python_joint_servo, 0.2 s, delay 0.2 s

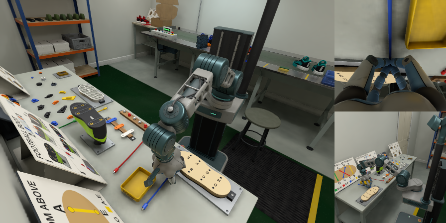R joints -44 46 56 67 2 78 132, 593 95 32, -37 0 -93, -68 -69 27, 5, tips 0 -13 158, 12 0 158, 0 11 156, -11 0 156. Torso joints 577. Base. Camera 982 288 609, -70 -43 -57, -56 82 7
arm.servo_j([-0.770, 0.808, 0.975, 1.169, 0.043, 1.363, 2.308])
arm.gripper.move(0.005)
arm.move_thumb(0.000, -0.013, 0.158)
arm.move_index(0.012, 0.000, 0.158)
arm.move_middle(0.000, 0.011, 0.156)
arm.move_ring(-0.011, 0.000, 0.156)
torso.move(0.577)
base.move(0.000, 0.000, 0.000)

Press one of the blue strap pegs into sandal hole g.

arm.servo_j([-0.768, 0.807, 0.975, 1.169, 0.043, 1.365, 2.307])
arm.gripper.move(0.004)
arm.move_thumb(0.000, -0.014, 0.157)
arm.move_index(0.012, 0.000, 0.156)
arm.move_middle(0.000, 0.013, 0.156)
arm.move_ring(-0.013, 0.000, 0.156)
